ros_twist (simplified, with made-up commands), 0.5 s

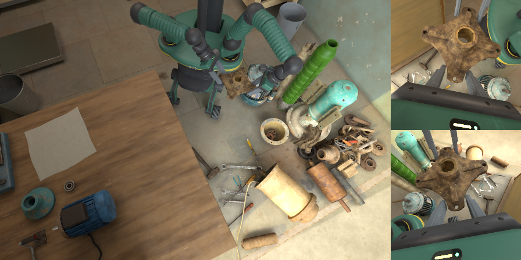R 363 210 731, 6 60 -80, 99 -11 0, 52. L 380 376 731, -4 -42 -91, -100 10 0, 54. Base. Camera 1047 287 1687, -35 -11 -93, -31 95 0

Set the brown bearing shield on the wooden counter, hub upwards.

right_twist: {linear: {x: -0.001, y: 0.000, z: 0.091}, angular: {x: 0.00, y: 0.00, z: 0.00}}
right_gripper: {position: 0.042}
left_twist: {linear: {x: 0.001, y: 0.001, z: 0.091}, angular: {x: 0.00, y: 0.00, z: 0.00}}
left_gripper: {position: 0.044}
cmd_vel: {linear: {x: 0.000, y: 0.000}, angular: {z: 0.000}}
